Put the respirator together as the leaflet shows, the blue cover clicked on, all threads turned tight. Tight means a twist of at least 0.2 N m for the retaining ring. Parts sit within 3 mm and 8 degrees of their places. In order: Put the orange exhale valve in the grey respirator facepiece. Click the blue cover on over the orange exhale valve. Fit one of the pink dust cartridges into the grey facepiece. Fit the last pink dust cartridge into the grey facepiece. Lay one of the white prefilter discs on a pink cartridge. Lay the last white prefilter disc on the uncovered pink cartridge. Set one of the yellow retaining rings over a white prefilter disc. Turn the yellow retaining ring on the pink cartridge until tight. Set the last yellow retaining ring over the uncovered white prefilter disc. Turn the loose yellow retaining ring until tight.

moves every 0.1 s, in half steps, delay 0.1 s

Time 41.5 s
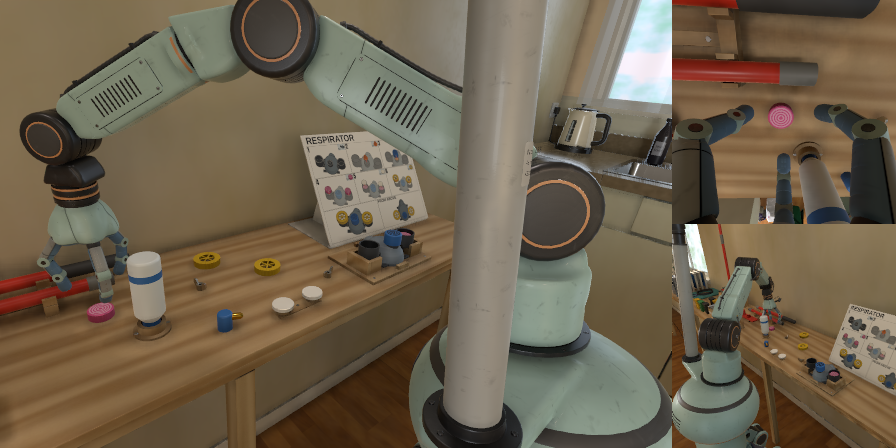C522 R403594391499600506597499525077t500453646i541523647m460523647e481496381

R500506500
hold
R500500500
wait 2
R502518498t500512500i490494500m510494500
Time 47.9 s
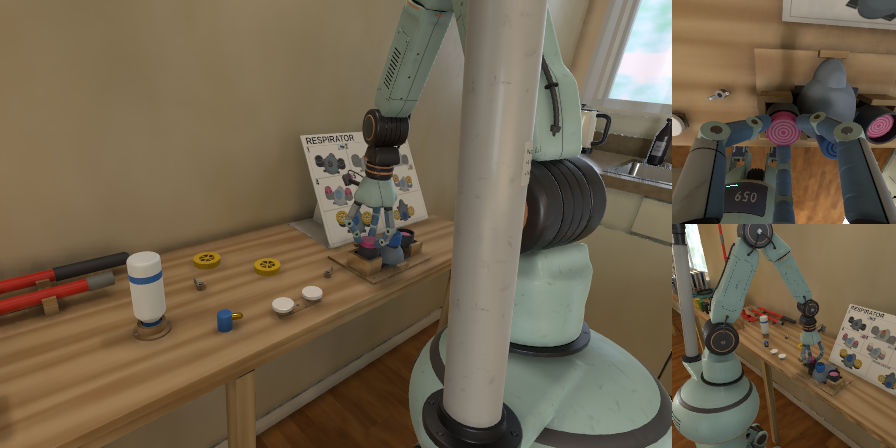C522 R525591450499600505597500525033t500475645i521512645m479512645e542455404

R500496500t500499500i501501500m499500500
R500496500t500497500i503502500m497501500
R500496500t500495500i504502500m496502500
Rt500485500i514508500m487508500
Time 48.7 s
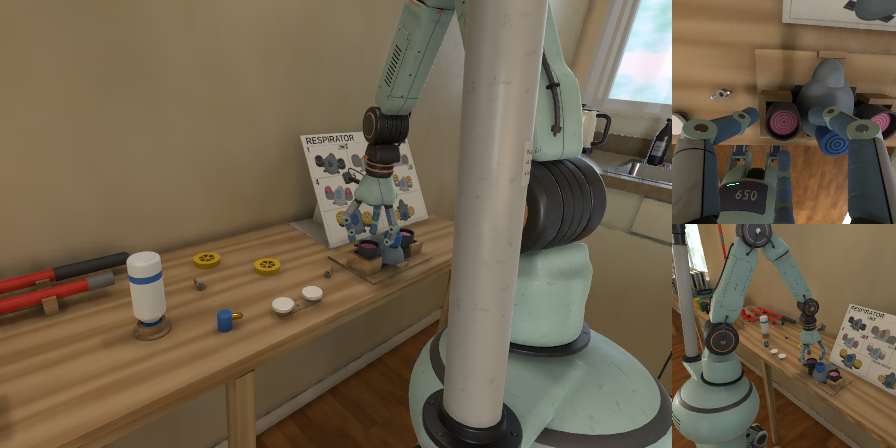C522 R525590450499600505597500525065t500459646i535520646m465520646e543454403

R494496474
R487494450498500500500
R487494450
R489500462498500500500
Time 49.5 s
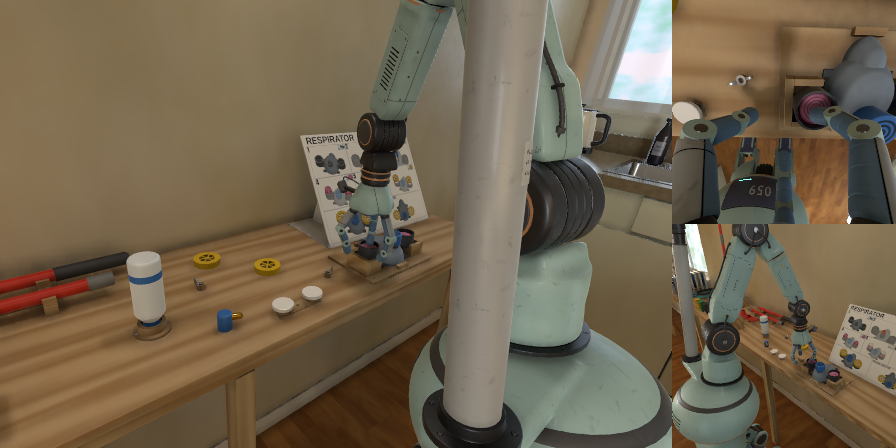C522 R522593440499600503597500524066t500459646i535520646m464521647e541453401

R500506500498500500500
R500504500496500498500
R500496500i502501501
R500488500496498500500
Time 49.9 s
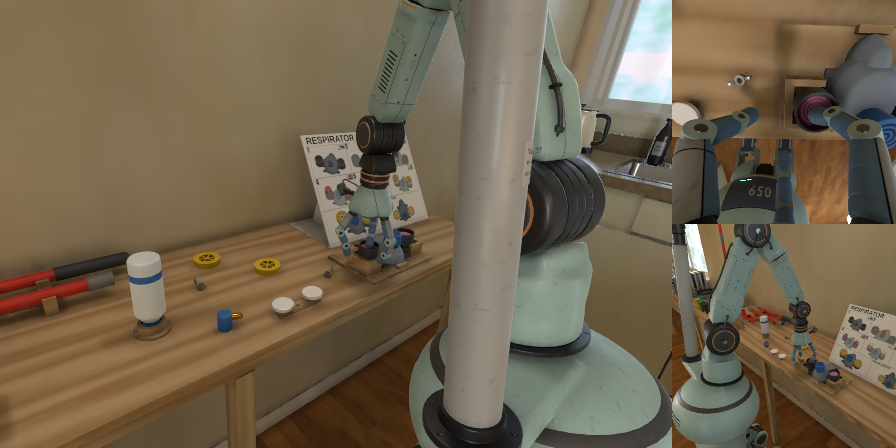C522 R522593439500600501597500524065t500459646i535520646m464521647e540454402

R500476500
R500468502
R500478502
R500492500
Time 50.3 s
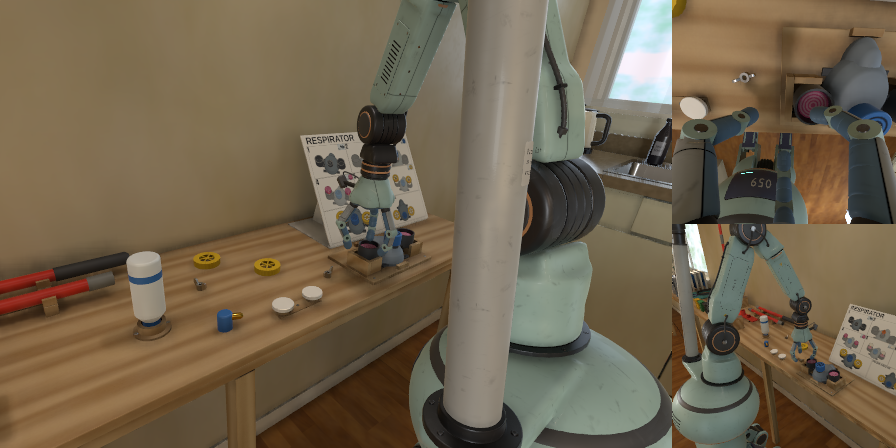C522 R522588440500600500597500525066t500459646i536521647m464521647e542452399

Ri499500500
hold
R500500500
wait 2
R488476488500502500500t500496500i503502500m497502500
R472458472500506500500
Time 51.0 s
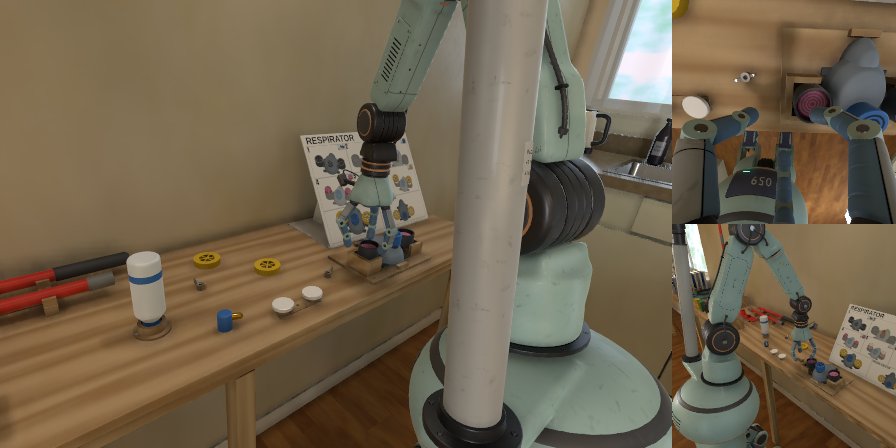C522 R522588440500600500597500525066t500459646i535521647m464521647e543452398

R449470449500516500500
R431496431500526500500
R423518425498532500500i501500500
R423532425498532500500
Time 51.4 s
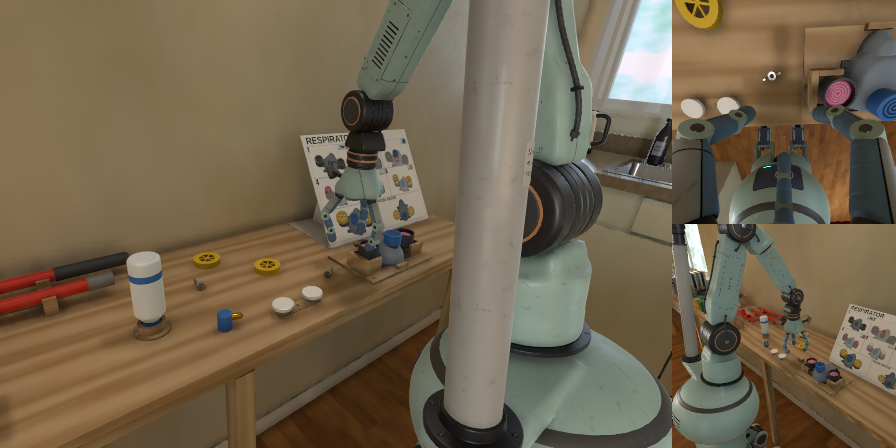C522 R512582430500600501599500514073t500455646i538523647m462522647e543449390

R433544433500530500500
R445552443500528500500
R465548465498520502500
R484538484498510502500
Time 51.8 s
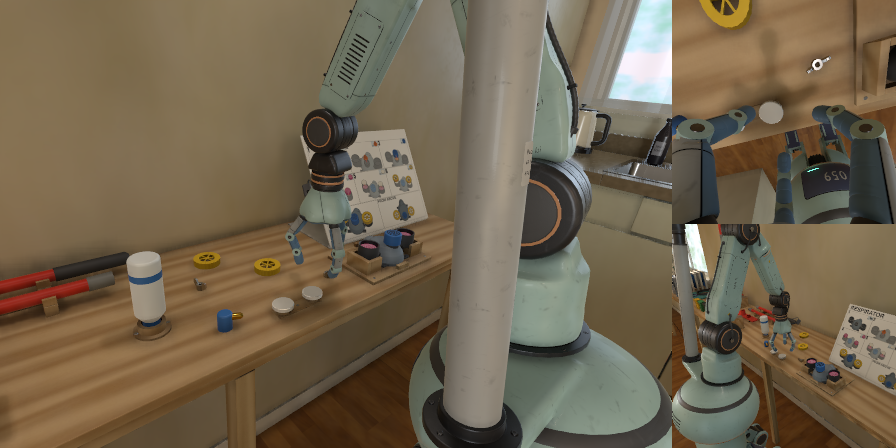C522 R497591415501600501600499491073t500455646i538522647m461522647e533453392

R496520494
hold
hold
hold
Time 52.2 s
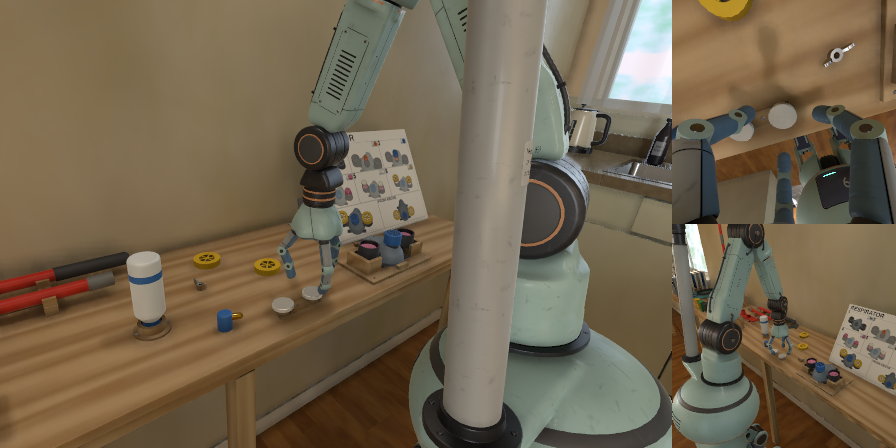C522 R495596413500600500599500487073t500455646i538522647m461522647e528456394

hold
R498520502t500512500i490494500m510494500
R496538502
R494540500t500512500i489494500m511494500
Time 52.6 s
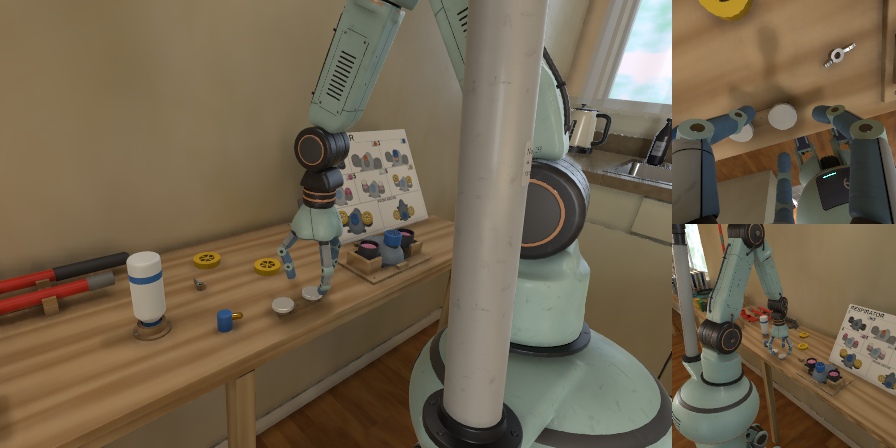C522 R495598413500600500599500487070t500457647i537522647m463522647e527457395

R496532500t500511500i489494500m511494500
R500518500t500504499i495497498m505497498
R500508500t500504500i496498500m504498500
R500504500t500502500i497498499m503498499
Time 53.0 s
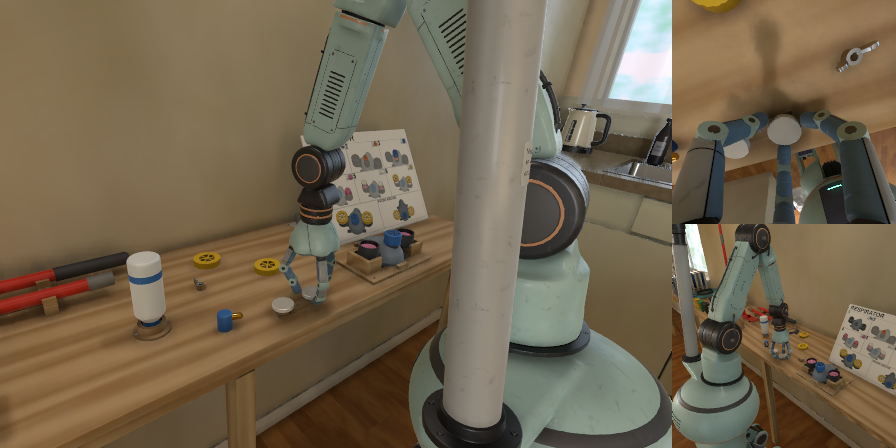C522 R494604413500600500599500487041t500472646i524514647m475515647e521461399

Rt500506499i493496498m507496498
R500500500500502500500t500507498i491495497m508495497
Rm508495497
Ri492495497
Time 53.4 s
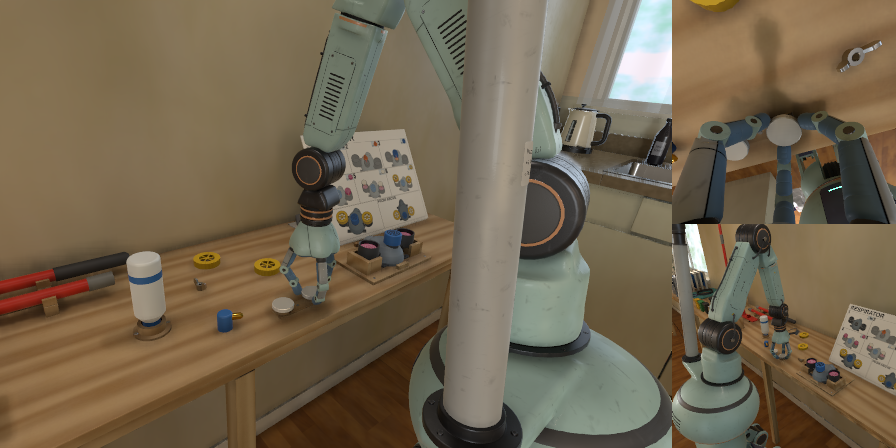C522 R494605413500600500599500486037t500474646i523513646m477513646e521461399

hold
hold
R504470504
R508440510
R522424524
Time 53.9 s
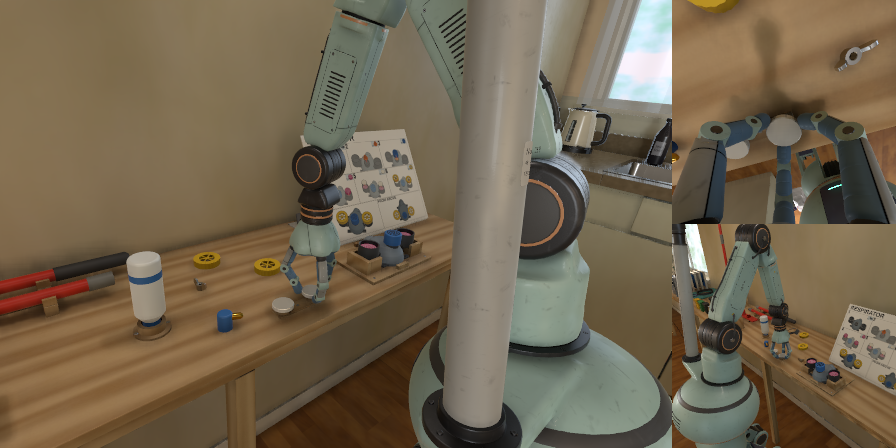C522 R494602414500600500599500486036t500474646i523513646m477513646e523459398

R539422541
R555434561
R565456571
R569474577
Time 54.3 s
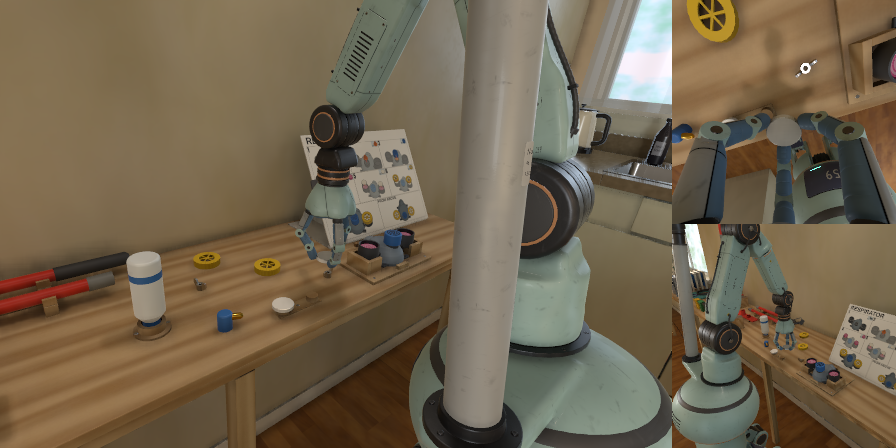C522 R502587422499600500599501486036t500474646i523513646m477513646e538451392

R571488579
R575494581
R575500583
R575502583
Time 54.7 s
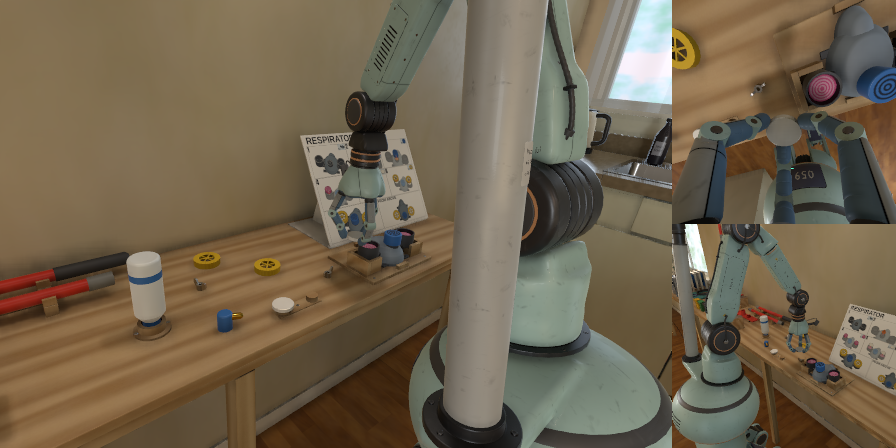C522 R518583439499600499599501486036t500474646i523513646m477513646e544450394

R575502583
R575500581
R573500579
R569502577502500500500
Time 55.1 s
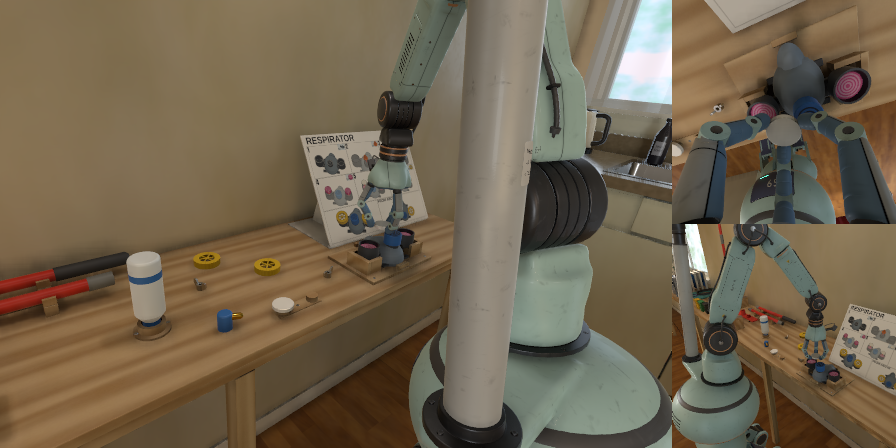C522 R534582456500600499599500486036t500474646i523513646m477513646e547453403

R563502569
R547502551
R528502532
R514500514
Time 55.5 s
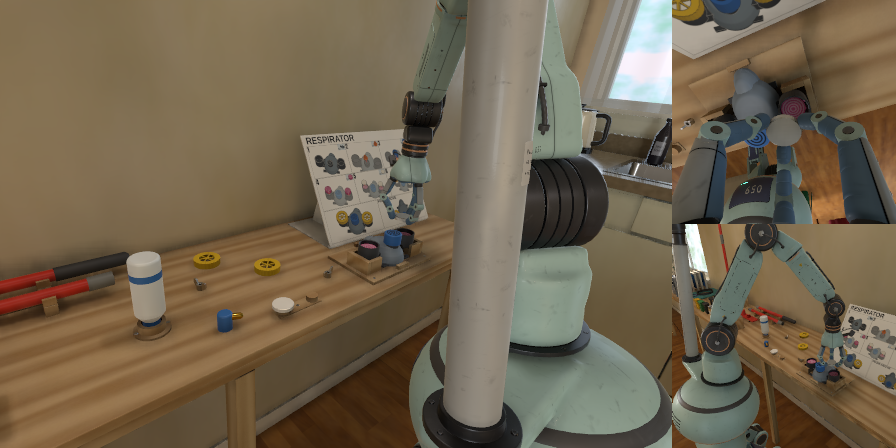C522 R547582470499600500599501486036t500474646i523513646m477513646e551457411

hold
R500500500
hold
hold
hold
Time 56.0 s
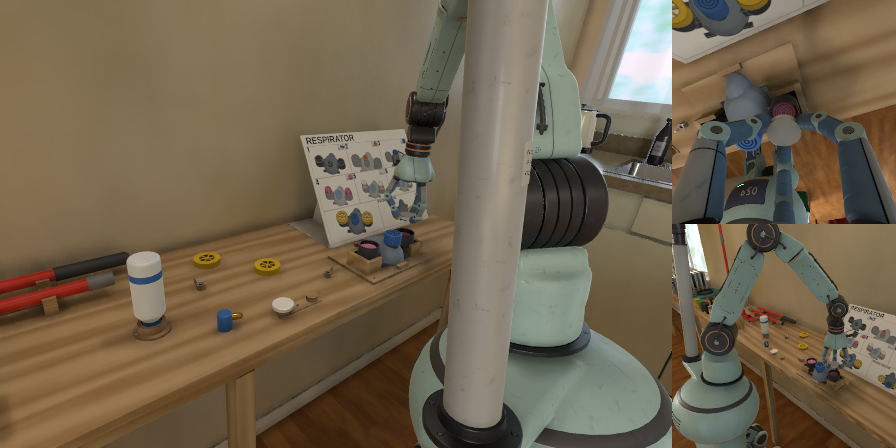C522 R549582472500600500599500486036t500474646i523513646m477513646e552457413

hold
R500524500
R502546498
R502544498
R500528500
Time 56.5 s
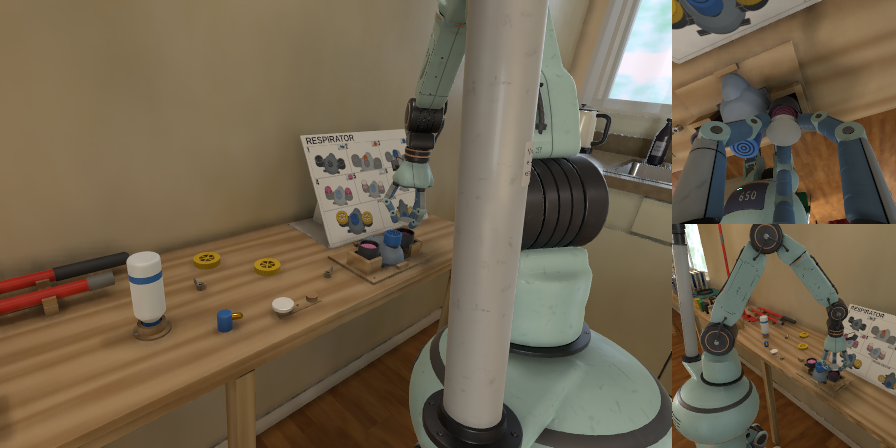C522 R549587472500600500599500486036t500474646i523513646m477513646e551459416

R500514500t500507498m508497498
hold
hold
Rt500503499i496498499m504498499
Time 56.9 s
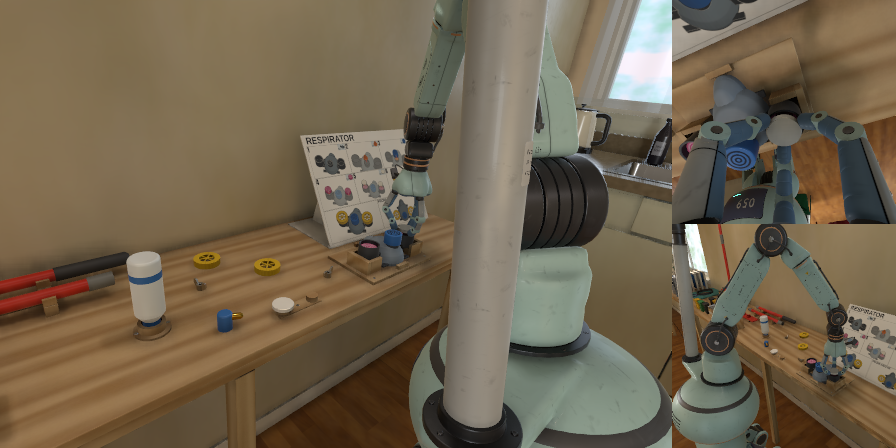C522 R549591472500600500599500486036t500474646i523513646m478513646e551461418

R500500500t500499500i499500500m500499500
R500498500t500497500i502501500m498501500
Rt500496500i503502500m496502500
R502498500t500490500i509505500m491506500
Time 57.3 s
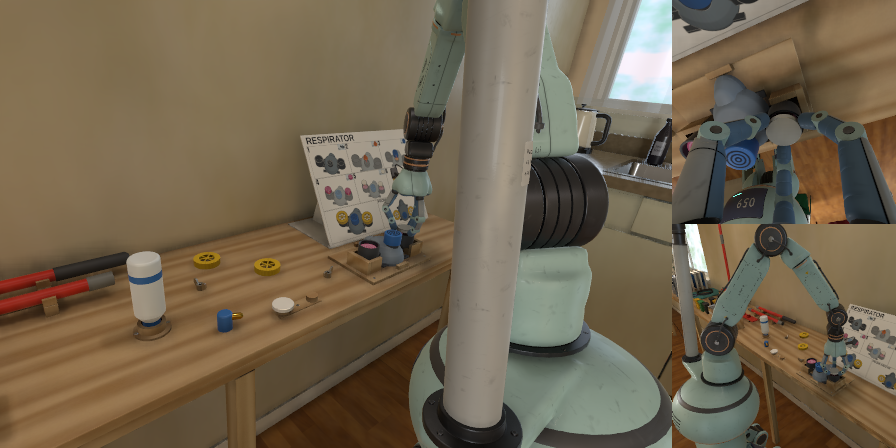C522 R549591472500600500599500486039t500472647i524514647m476513646e551461418

R500496500t500488500i511507500m489507500
Rm491505500
Ri505503500
hold
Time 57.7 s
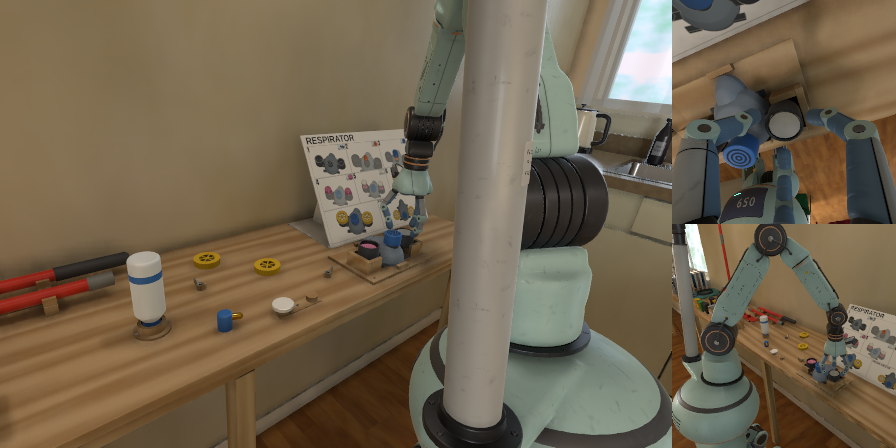C522 R549590472500600500599500486062t500461647i533519647m467520646e551461418

Ri501500500
R500496498t500496500i504502500m496502500
R490478488500498500500
R474458472500496500500
R451460449500486500500
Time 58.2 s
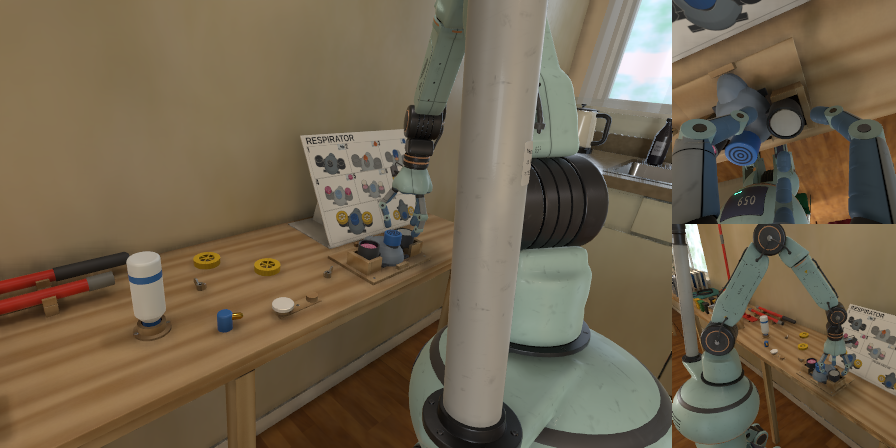C522 R548588471500600500599500487070t500457647i537521647m463521646e551459416

R435474431500476500500
R427490423498472500500
R425500421498472500500
R425504421498470500500
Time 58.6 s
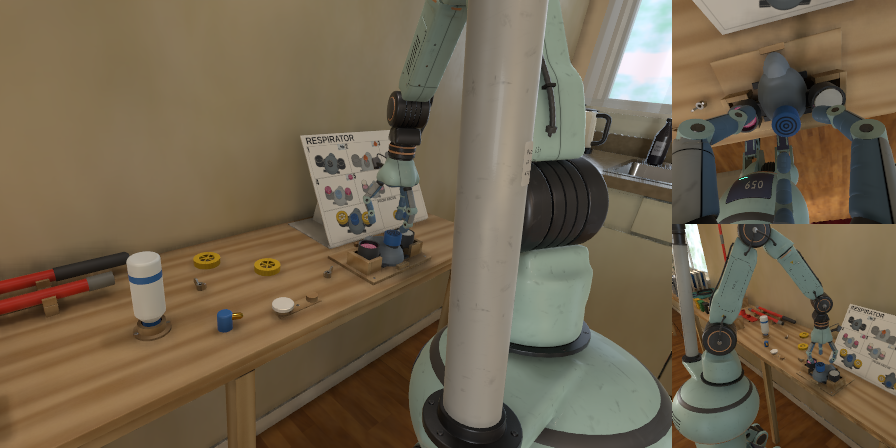C522 R536582458500600500600500502073t500456647i538522647m461522646e547453404

R425506419498470500500
R425508421500472502500
R425510419500472502500
R425510419498470502500
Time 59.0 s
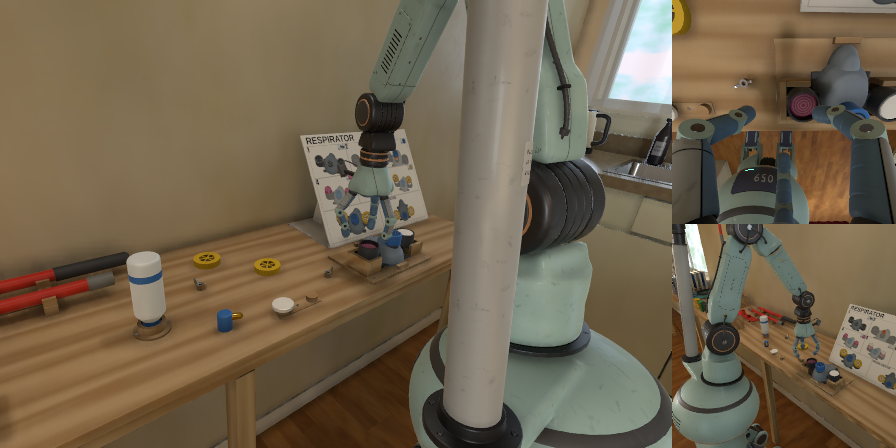C522 R519584441501600501597499523073t500455647i538522647m461522646e543451396

R425510421498470502500
R425510421498472500500
R423510419498472500500
R423514419498472502500
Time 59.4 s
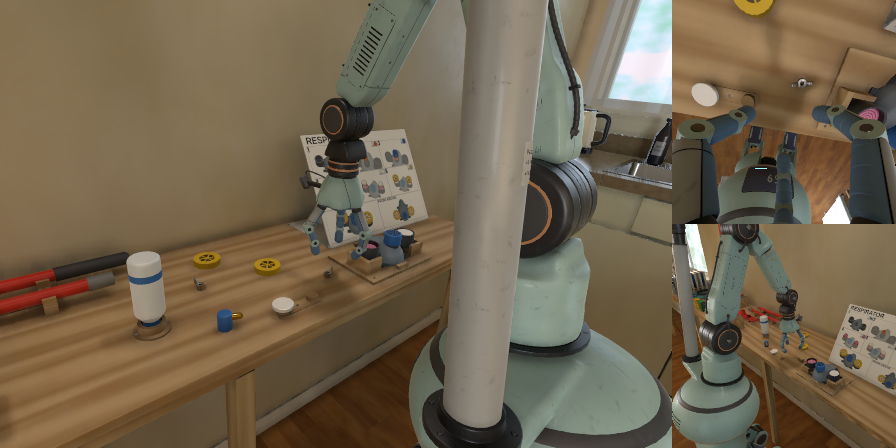C522 R503586423501600501590499544073t500455647i538522647m461522646e538451391

R427520425498472502500
R431530429498472502500
R439536437498476502500
R459536459498484502500
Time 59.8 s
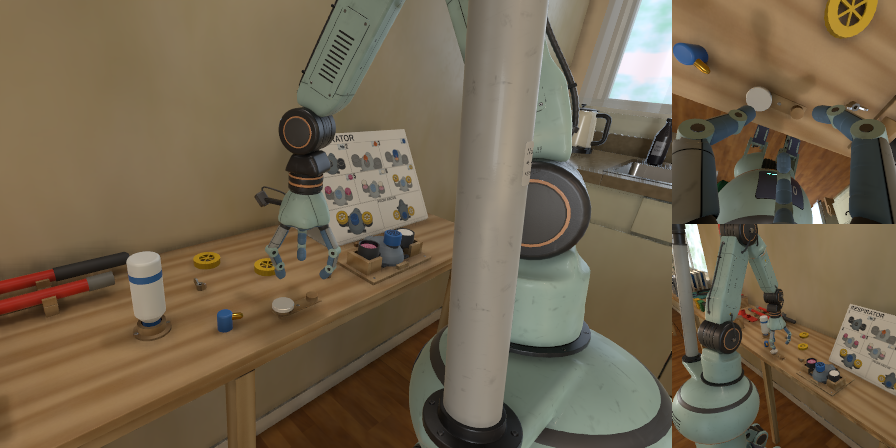C522 R488590407500600501579499562073t500455647i538522647m461522646e529453389

R482532480
R494518494
hold
R500500502500500500500
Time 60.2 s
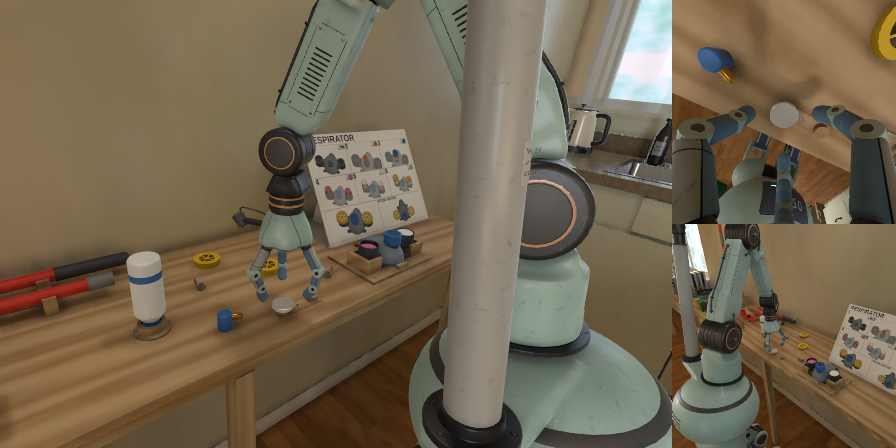C522 R482596401500600500574500567073t500455647i538522647m461522646e522457390

R500500502
hold
hold
R498520500t500512500i490494500m510494500
R498538502
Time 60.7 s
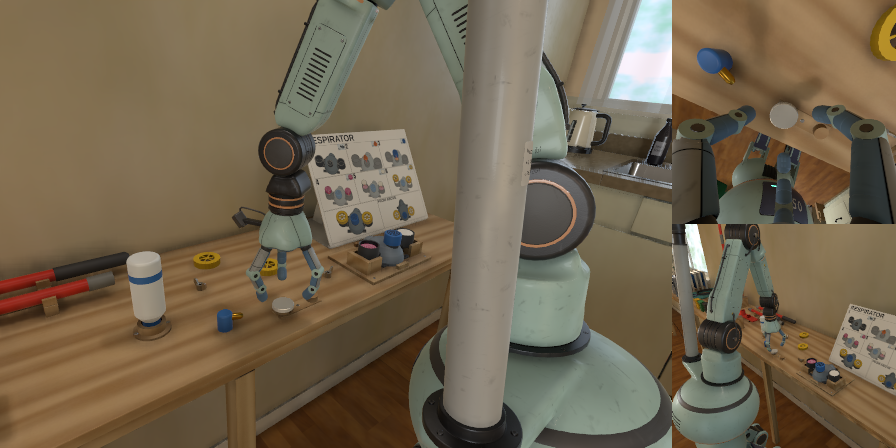C522 R482596401500600500574500567073t500455647i538522647m461522646e521457390

R498540502t500512500i490494500m510494500
R498532502t500511500i489494500m510494500
R500520500t500505500i496498500m504498500
R500510500t500505500i496497500m504498500
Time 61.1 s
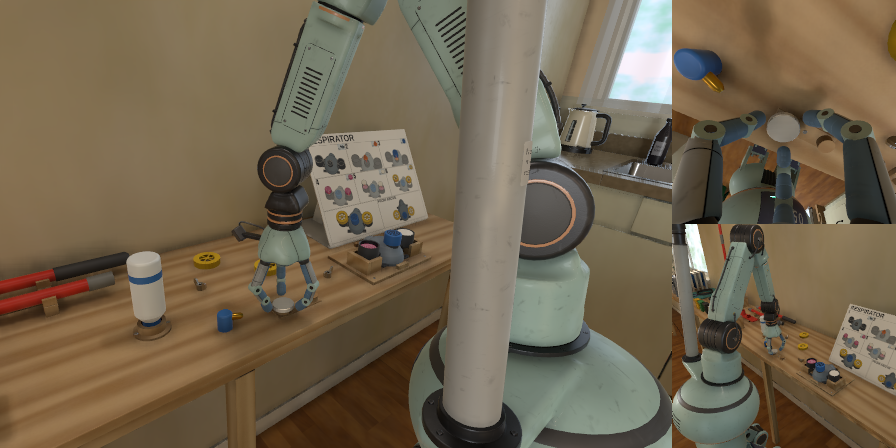C522 R481604401500600500574500567047t500469647i528516647m472516646e515462392

Rt500501500
R500500500t500505498i494497498m506497498
Rt500507498i491495497m509495497
hold
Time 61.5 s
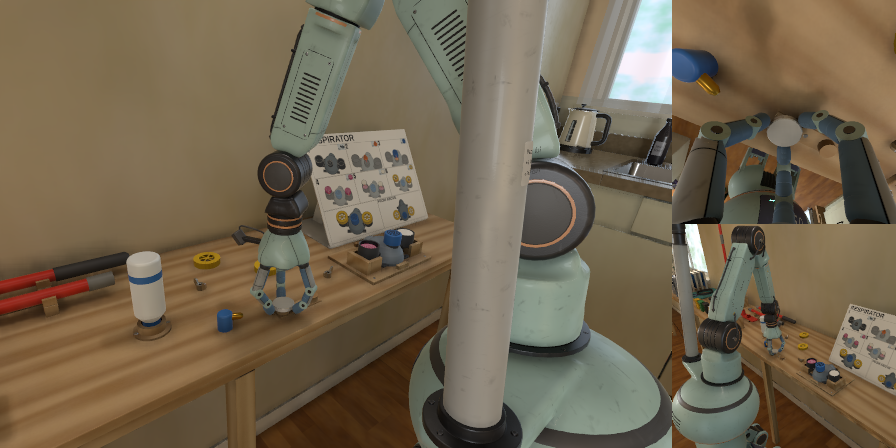C522 R481605401500600500574500567039t500474647i524513647m476514646e514463393

Rt500506498
hold
hold
R504474506
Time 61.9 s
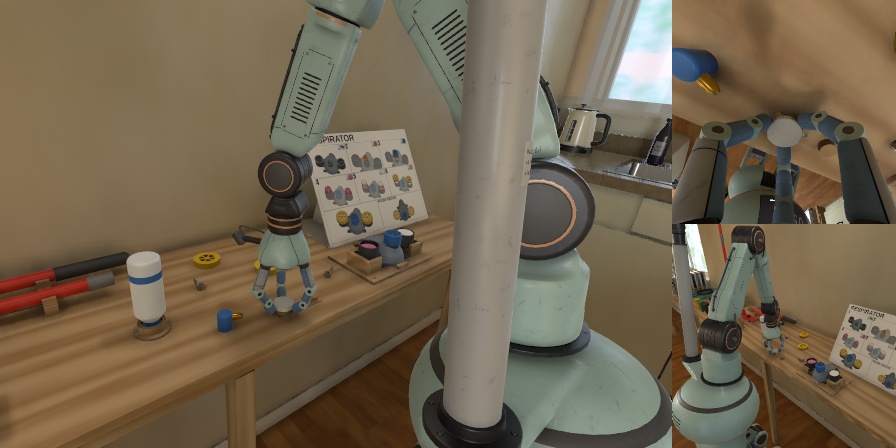C522 R481605401500600500574500567036t500475646i523513646m476513646e514463393

R510448514
R528438530
R545438547
R555450563
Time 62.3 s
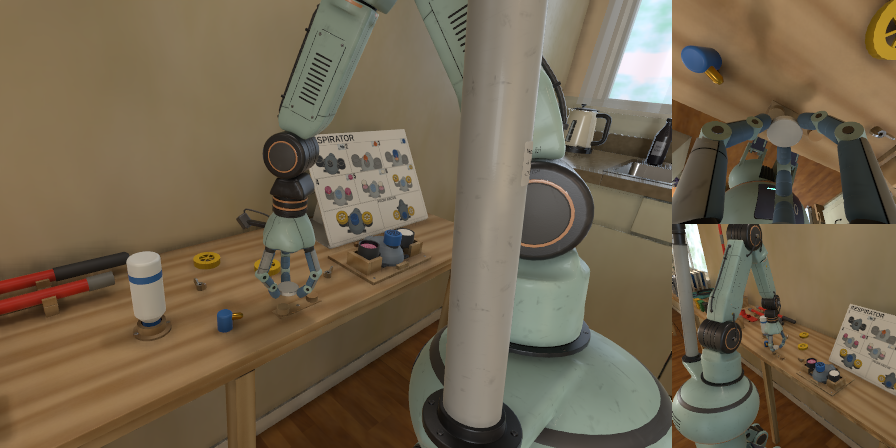C522 R484596405500600500574500567036t500475646i523513646m476513646e523457391

R561462571
R563476573
R565484575
R567488575
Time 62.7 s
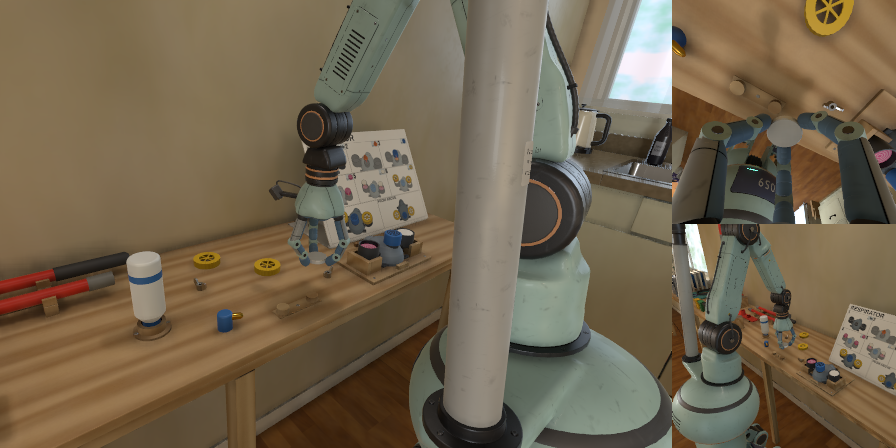C522 R497587419499600500574501567036t500475646i523513646m476513646e535452392

R567488577
R567490577
R565492575
R561492571
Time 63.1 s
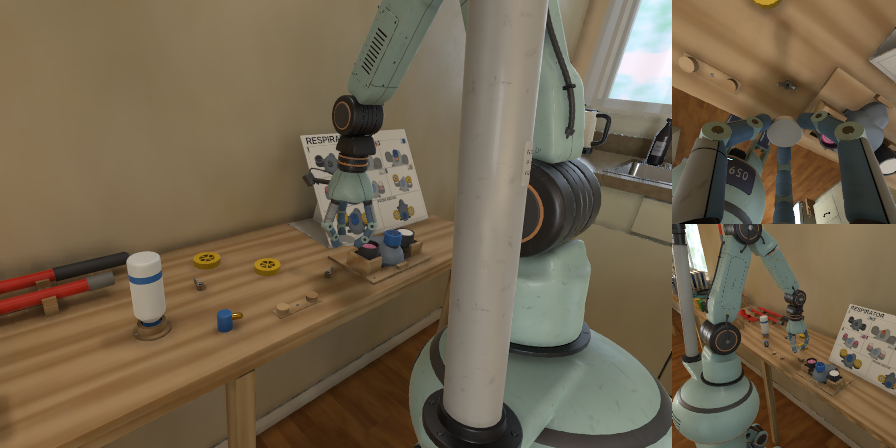C522 R512584436499600499574501567036t500475646i523513646m476513646e541451395

R553492563
R541494545
R526496528
R510498514
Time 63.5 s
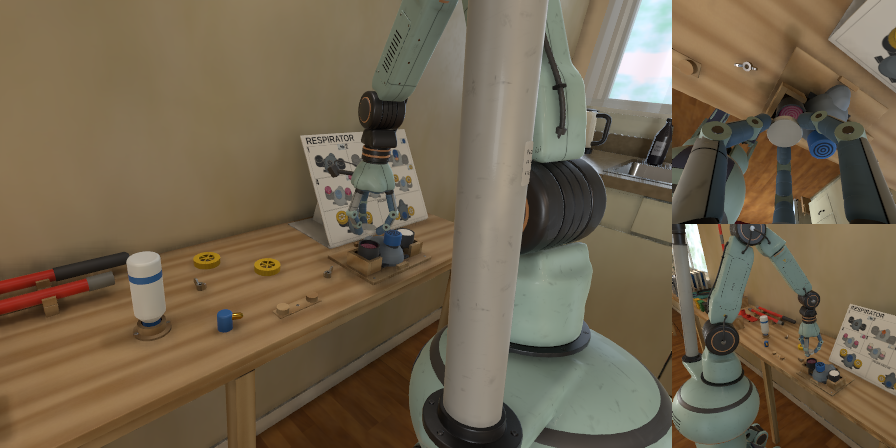C522 R523583449500600499574501567036t500475646i523513646m476513646e544452399

R502500504
hold
hold
hold
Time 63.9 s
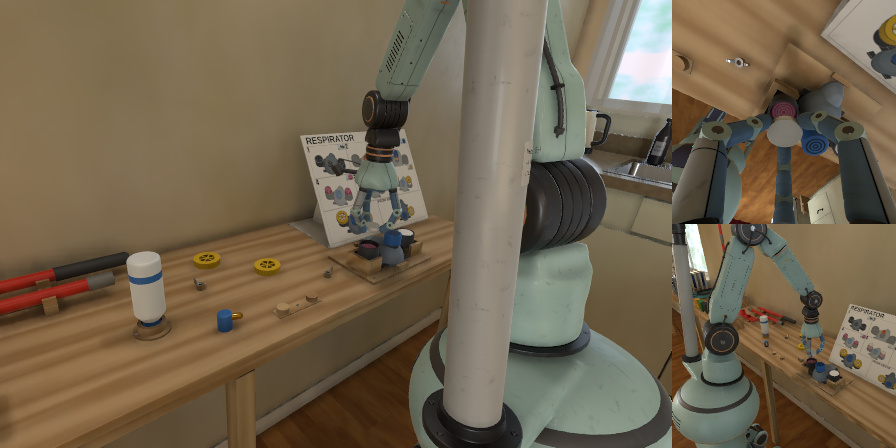C522 R525582450500600500574500567036t500475646i523513646m476513646e544452400

hold
hold
R500524498
R500546496
R500544498
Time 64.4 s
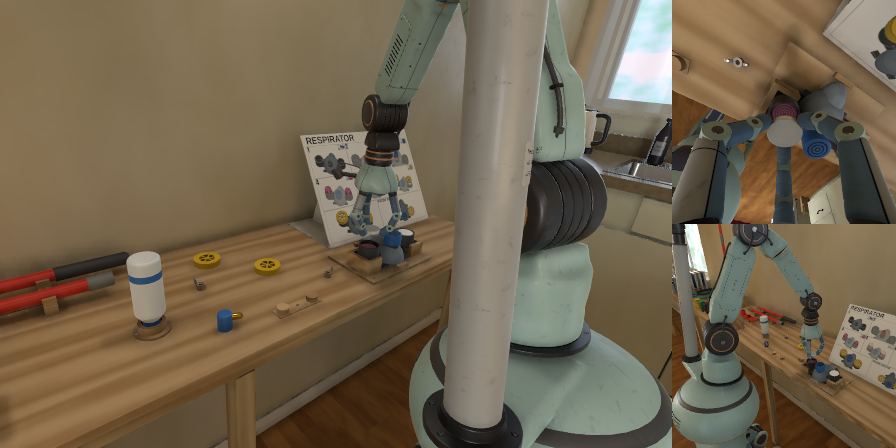C522 R525586450500600500574500567036t500475646i523513646m476513646e544453401

R500530500
R500514498
hold
R500500500
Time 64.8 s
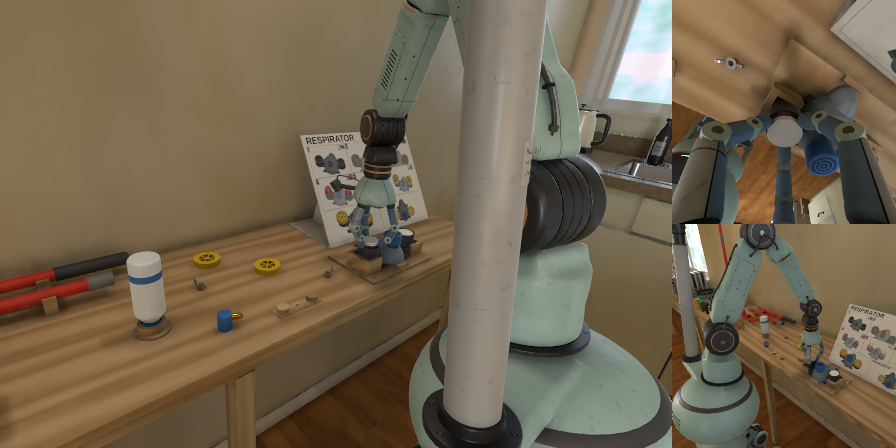C522 R525591450500600500574500567036t500475646i523513646m476513646e541456406

hold
Rt500504499i494497498m506497498
Rt500501499i498499499m502499499
R500498500t500499500i501501500m499501500
R500496500t500497500i503502500m497502500
Rt500495500i504503500m496502500
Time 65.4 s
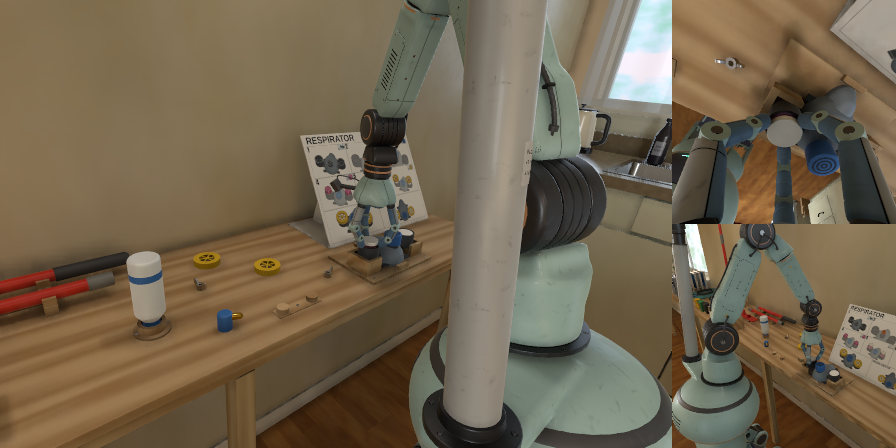C522 R525591450500600500574500567038t500474646i524513646m476514646e541456406

R500498500t500485500i512507500m488507500
R500496500t500487500i510506500m491505500
hold
hold
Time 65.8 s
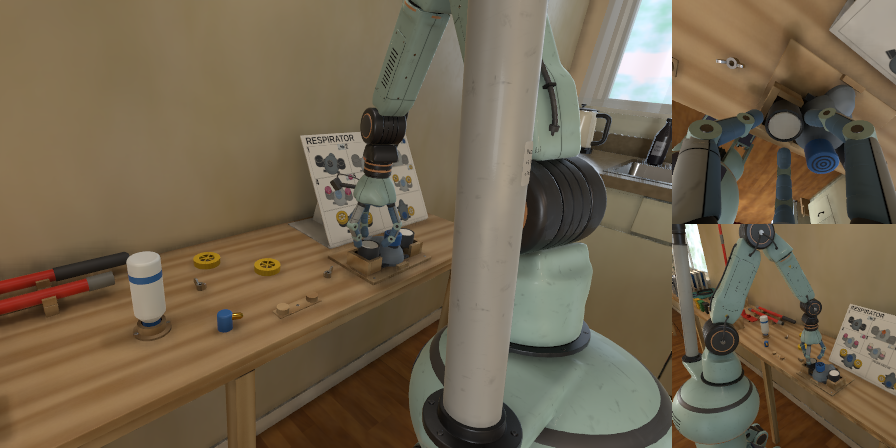C522 R525590450500600500574500567060t500462646i532519647m467519646e542455406

hold
hold
R484480498500498500500t500494500i506503500m494503500
R466462495500492500500t500485500i513507500m487508500
R444464491500466502500
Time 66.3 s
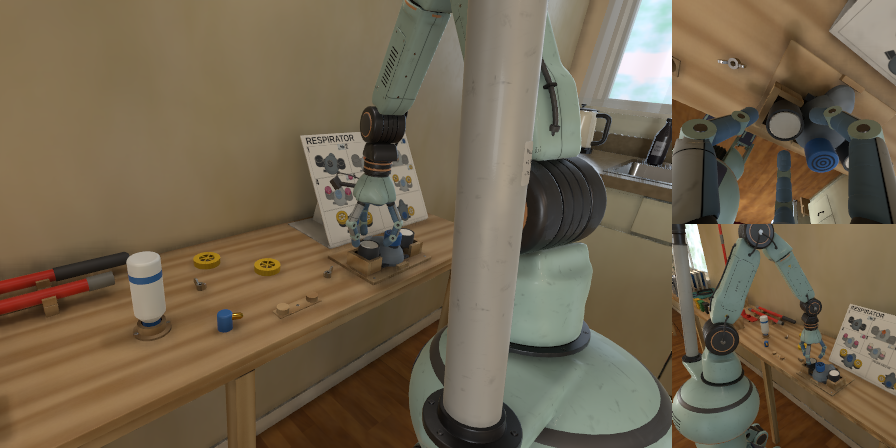C522 R523589450500600500574500568067t500458646i536521646m464520646e542455404

R426478489500438502500
R414492487500426500500t500497500m496502500
R414500487498424500500
R414506487498424500500i501501500
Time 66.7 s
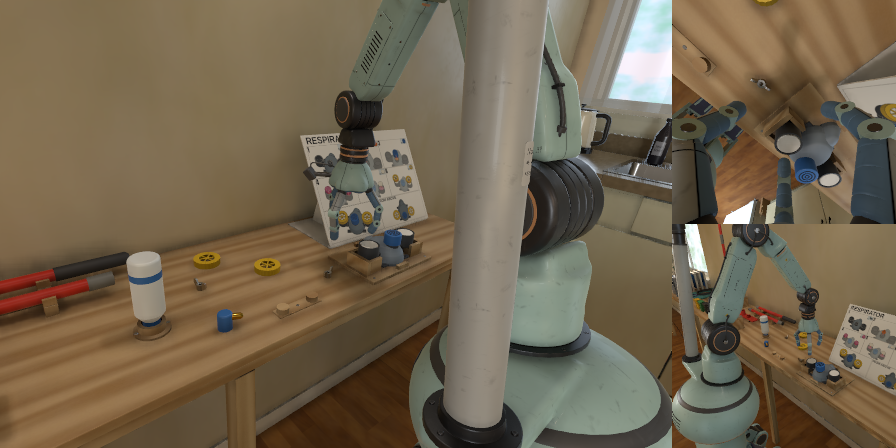C522 R509583447500600500543500590094t500444646i548527646m453528646e538454401

R416510487500426502500
R414514485500424502500
R416516485500426502500
R416522487500424502500
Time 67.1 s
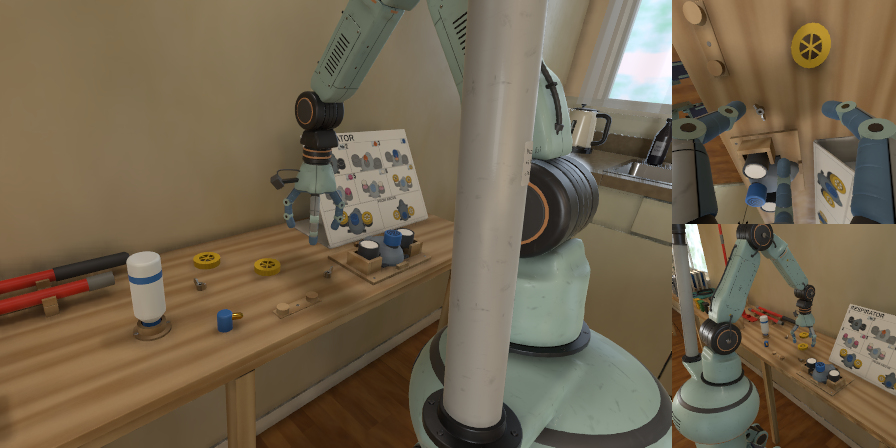C522 R490585444501600500487500599095t500444646i548528646m452528646e530458403

R420526487498424502500
R426536489498428502500
R438544491500434502500
R460540493500454502500
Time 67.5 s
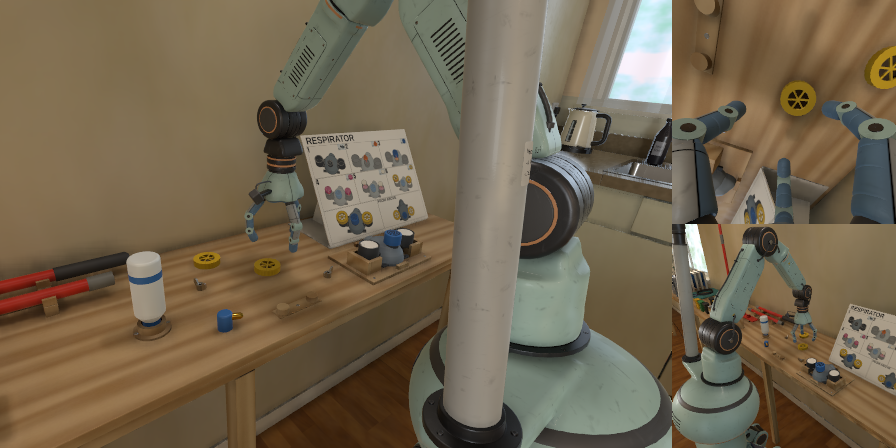C522 R473591442501600500436501577095t500444646i548528646m452528646e519465405

R482530496500478502500
R496516500
hold
R502500500500500500500
